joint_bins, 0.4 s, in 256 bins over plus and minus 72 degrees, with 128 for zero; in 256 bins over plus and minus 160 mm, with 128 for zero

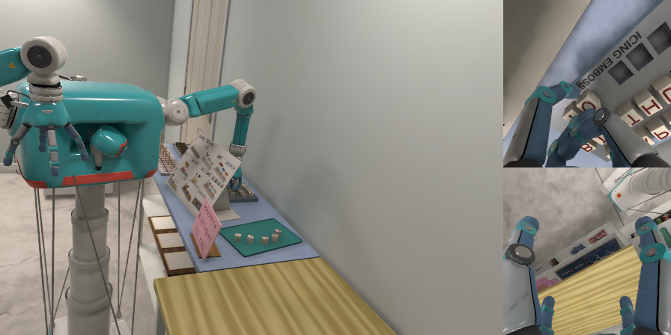R joints 92 52 -50 93 104 -116 -24, 442 -198 442, 0 0 -100, 0 100 0, 126, tips 0 -73 123, 72 0 123, 0 72 123, -72 0 123. L joints 20 110 -126 100 50 19 23, -62 655 33, 0 -2 -100, -98 21 0, 0, tips 0 -24 80, 20 0 123, 0 5 97, -19 0 123. Torso joints 536. Base. Camera 1288 -327 759, -73 59 -34, 58 80 15

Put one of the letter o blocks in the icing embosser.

128 128 128 128 128 128 128 255 128 128 128 128 128 128 128 128 128 128 128 128 128 128 128 128 128 128 127 0 128 128 128 128 128 128 128 128 128 131 128 128 128 128 128 128
